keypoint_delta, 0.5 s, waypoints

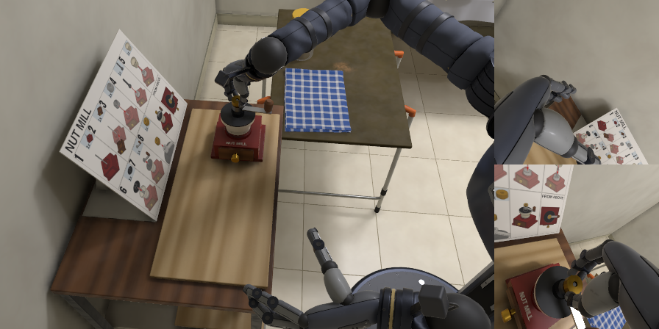R -30 713 749, -1 100 0, -54 0 84, 21, tips 13 29 124, 24 63 125, 6 65 126, -10 43 56, -22 41 51. L 47 538 234, -60 9 80, 75 -29 59, 96, tips 15 12 123, 21 -106 124, 4 -106 125, -13 -107 122, -28 -104 102. Base. Camera 900, -1 80 61, 100 1 0

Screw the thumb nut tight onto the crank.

R499499500479500509520500491t509525491i498490497m499484493r500500500l500500500 L500500500 B500500500
